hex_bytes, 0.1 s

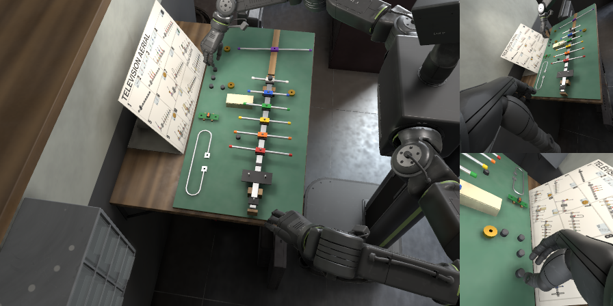R -79 1058 995, 0 100 -1, -62 -1 -78, 21, tips 13 22 104, 20 56 106, 5 56 105, -9 33 56, -18 33 49. L 118 820 266, 0 100 0, 58 0 -82, 81, tips 13 10 103, 18 -89 104, 3 -90 105, -11 -90 102, -24 -88 86. Base. Camera 1122, -2 87 50, 100 2 0

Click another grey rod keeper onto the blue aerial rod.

800800800808804808BD3800800800800800800800800800800800800800800800800800800800800800000800800800800800800800800800800800800800800800800800800
